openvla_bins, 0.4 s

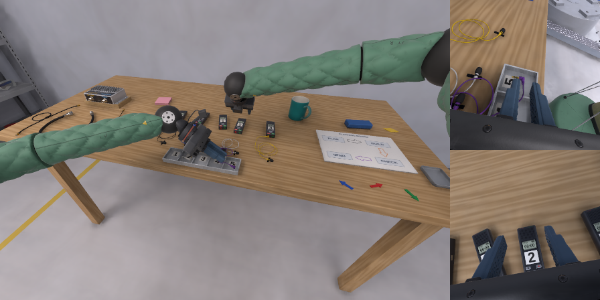R 74 -174 841, 17 19 97, 97 17 -20, 57. L -11 22 646, 80 57 20, -23 59 -78, 16. Camera 478, 0 -77 -64

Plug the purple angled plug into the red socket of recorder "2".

131 140 154 128 127 127 132 137 139 133 138 116 113 38
